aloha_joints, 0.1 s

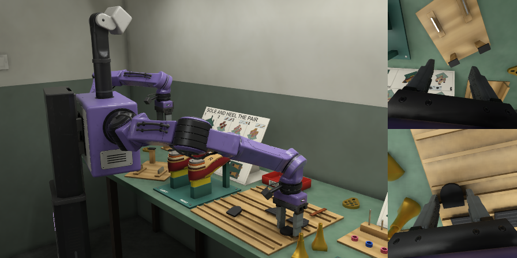R joints 118 70 38 81 -54 -79 13, 494 -521 30, 0 0 -100, -24 97 0, 53. L joints 154 71 41 133 -35 -106 96, 360 260 211, 0 0 -100, -14 99 0, 68. Torso joints 664. Base. Camera -201 -1442 621, 37 90 -23, 92 -39 -3
[2.684, 1.234, 0.719, 2.329, -0.603, -1.859, 1.671, 0.72, 2.063, 1.229, 0.665, 1.419, -0.936, -1.382, 0.220, 0.56, 0.664, 0.000, 0.000, 0.000]

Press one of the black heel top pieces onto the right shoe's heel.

[2.683, 1.234, 0.719, 2.329, -0.603, -1.858, 1.670, 0.72, 2.062, 1.228, 0.665, 1.417, -0.935, -1.381, 0.219, 0.32, 0.664, 0.000, 0.000, 0.000]
